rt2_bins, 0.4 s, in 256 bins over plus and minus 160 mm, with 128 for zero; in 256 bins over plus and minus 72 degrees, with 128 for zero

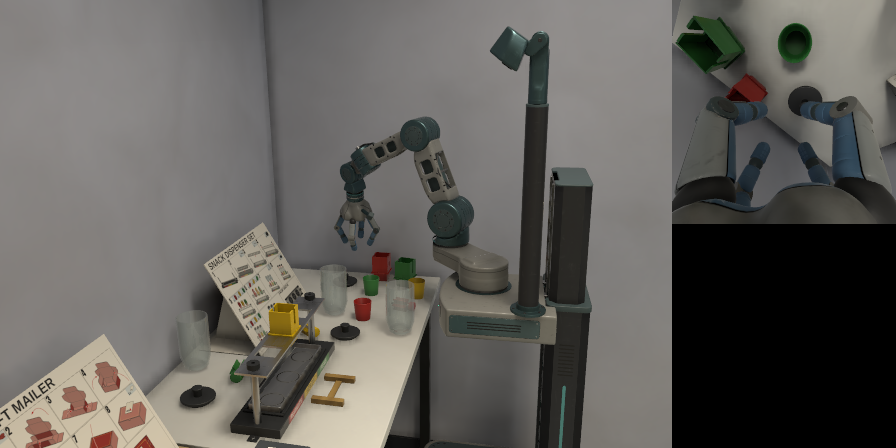R 502 -312 167, 3 -20 -98, 100 -3 4, 66, tips 0 -42 158, 42 0 158, 0 42 157, -42 0 158. Base. Camera -6 1796 851, 26 -93 -28, -97 -26 -4

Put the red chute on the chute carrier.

0 82 89 120 125 131 128 150 128 128 128 128 128 128 128 128 128 128 128 128 128 128 128
